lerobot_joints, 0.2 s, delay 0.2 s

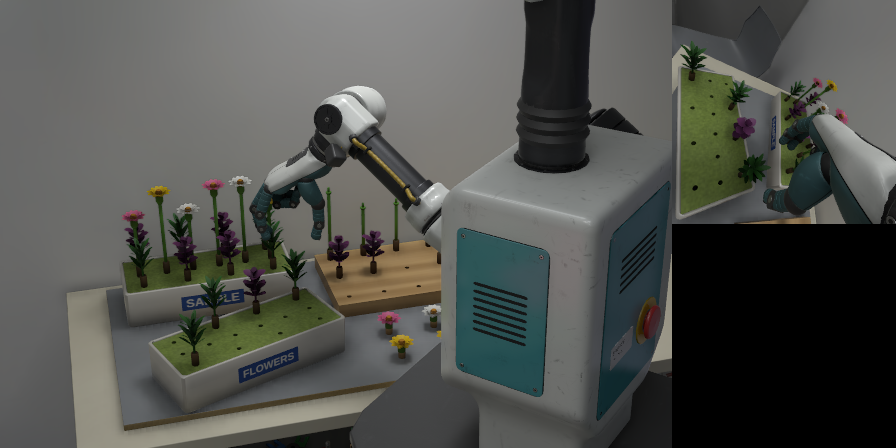R joints 35 23 89 40 -90 -23, 574 -327 184, 0 0 -100, 88 47 0, 62, tips 15 9 124, 23 85 125, 6 86 125, -10 41 66, -21 39 60. Torso joints 376. Base. Camera -402 876 989, 53 -72 -46, -81 -58 -2
{"j1.pos": 35.3, "j2.pos": 23.5, "j3.pos": 89.4, "j4.pos": 39.8, "j5.pos": -89.9, "j6.pos": -23.2, "grip.pos": 65, "thumb_x.pos": 14.8, "thumb_y.pos": 8.5, "thumb_z.pos": 124.1, "index_x.pos": 23.3, "index_y.pos": 85.4, "index_z.pos": 125.3, "middle_x.pos": 6.3, "middle_y.pos": 85.6, "middle_z.pos": 125.2, "ring_x.pos": -9.7, "ring_y.pos": 40.6, "ring_z.pos": 65.9, "little_x.pos": -21.4, "little_y.pos": 38.6, "little_z.pos": 59.6, "t1.pos": 375.5, "forward.pos": 0.0, "left.pos": 0.0, "turn_left.pos": 0.0}

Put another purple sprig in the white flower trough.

{"j1.pos": 36.0, "j2.pos": 32.3, "j3.pos": 80.7, "j4.pos": 40.9, "j5.pos": -81.8, "j6.pos": -17.5, "grip.pos": 65, "thumb_x.pos": 14.8, "thumb_y.pos": 8.4, "thumb_z.pos": 124.1, "index_x.pos": 23.3, "index_y.pos": 85.6, "index_z.pos": 125.3, "middle_x.pos": 6.3, "middle_y.pos": 85.5, "middle_z.pos": 125.2, "ring_x.pos": -9.8, "ring_y.pos": 40.4, "ring_z.pos": 65.1, "little_x.pos": -21.2, "little_y.pos": 38.6, "little_z.pos": 59.6, "t1.pos": 375.5, "forward.pos": 0.0, "left.pos": 0.1, "turn_left.pos": 0.0}
